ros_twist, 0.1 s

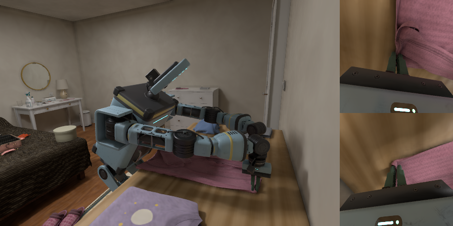R 683 -89 797, 0 0 -100, -100 0 0, 6. L 674 113 797, 1 1 -100, -100 -1 -1, 5. Base. Camera 679 -903 1333, -43 87 -24, 90 43 -4

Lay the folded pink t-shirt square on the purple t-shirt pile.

right_twist: {linear: {x: -0.013, y: 0.008, z: 0.040}, angular: {x: -0.05, y: -0.16, z: 0.02}}
right_gripper: {position: 0.007}
left_twist: {linear: {x: -0.003, y: 0.008, z: 0.030}, angular: {x: 0.00, y: 0.00, z: 0.00}}
left_gripper: {position: 0.007}
cmd_vel: {linear: {x: 0.000, y: 0.000}, angular: {z: 0.00}}
